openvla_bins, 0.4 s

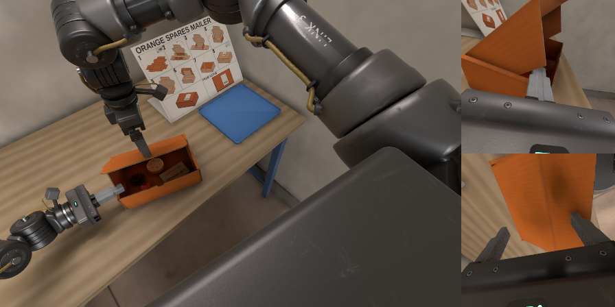R -236 -46 589, -1 57 82, 41 75 -52, 105. L -328 104 657, 77 -43 48, 63 64 -44, 0. Base. Camera 688, 0 -57 -82

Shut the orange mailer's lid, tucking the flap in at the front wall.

133 152 142 127 129 128 231 128 128 128 128 128 128 0 128 128 128
